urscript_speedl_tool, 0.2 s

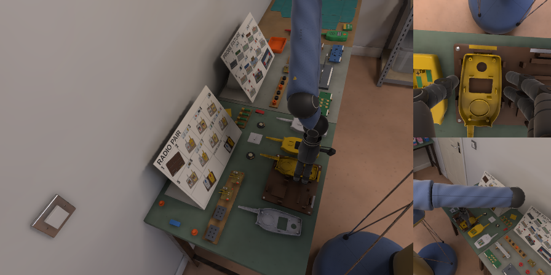R 251 940 548, -1 100 -1, -42 -1 -91, 84, tips 0 -54 177, 15 52 178, -15 52 178. Base. Camera 979, -12 78 62, 99 15 0

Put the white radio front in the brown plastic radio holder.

speedl(in_tool([-0.001, 0.078, -0.095, 0.00, 0.00, 0.00]), a=5)
rq_move(113)
set_thumb([0.000, 0.000, 0.000])
set_index([0.000, 0.000, 0.000])
set_middle([0.000, 0.000, 0.000])
set_base([0.000, 0.000, 0.00])
